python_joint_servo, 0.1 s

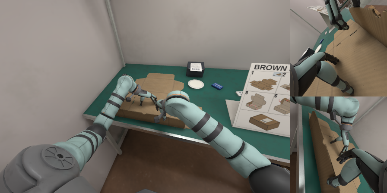R joints 73 0 -53 78 58 -84 51, 473 212 853, 3 4 -100, 62 79 5, 54, tips 12 5 104, 18 72 106, 4 72 105. L joints 32 35 11 86 94 -106 -14, 543 341 794, 2 -1 -100, -63 78 -2, 79, tips 13 6 104, 18 -86 105, 4 -85 105. Torso joints 189. Base. Head 34 35. Camera 165 50 1312, 56 45 -69, 54 -83 -11
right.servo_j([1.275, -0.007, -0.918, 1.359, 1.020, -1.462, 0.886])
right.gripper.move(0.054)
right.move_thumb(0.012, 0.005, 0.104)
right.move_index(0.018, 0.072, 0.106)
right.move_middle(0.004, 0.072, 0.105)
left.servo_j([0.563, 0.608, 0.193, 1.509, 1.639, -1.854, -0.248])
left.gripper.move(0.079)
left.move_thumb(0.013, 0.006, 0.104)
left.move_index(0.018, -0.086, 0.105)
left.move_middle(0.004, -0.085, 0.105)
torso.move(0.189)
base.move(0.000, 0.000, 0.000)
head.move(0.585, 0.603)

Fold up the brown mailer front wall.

right.servo_j([1.384, -0.024, -0.951, 1.176, 1.104, -1.365, 0.811])
right.gripper.move(0.038)
right.move_thumb(0.011, 0.013, 0.104)
left.servo_j([0.567, 0.602, 0.183, 1.487, 1.624, -1.854, -0.256])
left.move_thumb(0.013, 0.005, 0.104)
left.move_index(0.017, -0.086, 0.105)
left.move_middle(0.003, -0.088, 0.106)
head.move(0.584, 0.603)
